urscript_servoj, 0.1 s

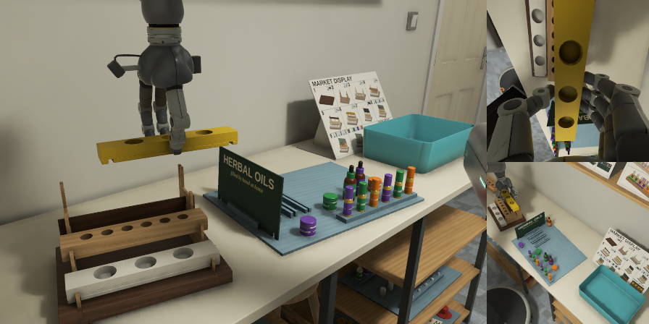R joints 1 36 1 87 -20 66 26, 678 -19 258, 2 -3 -100, 73 -68 4, 42, tips 0 -33 175, 30 32 178, 0 32 178, -30 32 178. Torso joints 818. Base. Camera 297 629 475, 32 -89 -34, -94 -34 0
servoj([0.0261, 0.6304, 0.0106, 1.5123, -0.3504, 1.1441, 0.4473])
rq_move(185)
set_thumb([0.000, -0.033, 0.175])
set_index([0.030, 0.032, 0.178])
set_middle([0.000, 0.032, 0.178])
set_ring([-0.030, 0.032, 0.178])
set_torso([0.818])
set_base([0.000, 0.000, 0.0000])

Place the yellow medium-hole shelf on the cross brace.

servoj([-0.0380, 0.6999, 0.0093, 1.4229, -0.3548, 1.1593, 0.5155])
rq_move(210)
set_thumb([0.000, -0.005, 0.165])
set_index([0.030, 0.017, 0.174])
set_middle([0.000, 0.017, 0.174])
set_ring([-0.030, 0.017, 0.174])
set_base([0.000, 0.000, -0.0002])
